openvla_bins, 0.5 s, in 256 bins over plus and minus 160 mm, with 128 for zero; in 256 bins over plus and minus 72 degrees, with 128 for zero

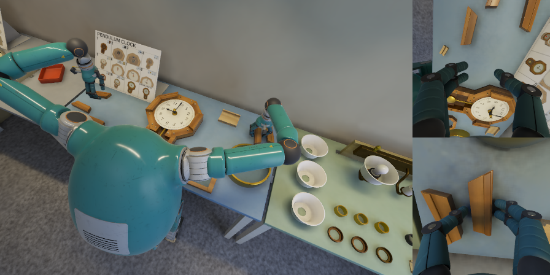R 299 -19 1114, -8 57 82, -98 -18 3, 47, tips 0 -32 146, 12 32 147, -12 32 147. L -529 -225 963, -8 56 83, 13 -82 56, 47, tips 0 32 145, 12 -31 147, -12 -31 147. Base. Camera 907, 7 -56 -82

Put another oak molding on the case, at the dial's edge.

128 130 131 128 128 128 41 128 134 128 128 122 128 128 122 128 128 128 128 128 128 128 96 128 128 128 128 128 128 128 128 128 128 128 128
